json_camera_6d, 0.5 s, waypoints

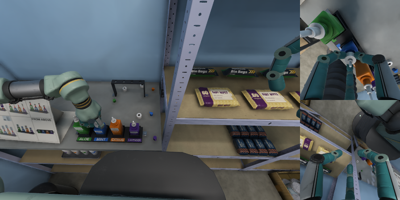R 227 -6 174, 0 65 76, -100 4 -3, 45, tips 0 -31 147, 26 15 146, -26 15 146. L -247 110 554, 0 65 76, 10 -75 65, 23, tips 0 20 145, 17 -9 145, -17 -10 145. Base. Camera 1443, 0 -65 -76
{"right": {"position": [0.227, -0.006, 0.174], "rotation": [0.045, 0.760, -0.648, -0.999, 0.037, -0.026], "gripper": 0.045, "thumb": [0.000, -0.031, 0.147], "index": [0.026, 0.015, 0.146], "middle": [-0.026, 0.015, 0.146]}, "left": {"position": [-0.247, 0.110, 0.554], "rotation": [-0.995, -0.078, 0.063, 0.100, -0.754, 0.649], "gripper": 0.023, "thumb": [0.000, 0.020, 0.145], "index": [0.017, -0.009, 0.145], "middle": [-0.017, -0.010, 0.145]}, "base": [0.000, 0.000, 0.000]}

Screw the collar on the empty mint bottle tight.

{"right": {"position": [0.227, -0.006, 0.174], "rotation": [0.045, 0.760, -0.648, -0.999, 0.036, -0.027], "gripper": 0.045, "thumb": [0.000, -0.031, 0.147], "index": [0.026, 0.016, 0.147], "middle": [-0.026, 0.016, 0.147]}, "left": {"position": [-0.246, 0.110, 0.554], "rotation": [-0.144, -0.752, 0.643, 0.990, -0.108, 0.096], "gripper": 0.008, "thumb": [0.000, 0.004, 0.137], "index": [-0.003, 0.003, 0.133], "middle": [0.004, 0.001, 0.133]}, "base": [0.000, 0.000, 0.000]}
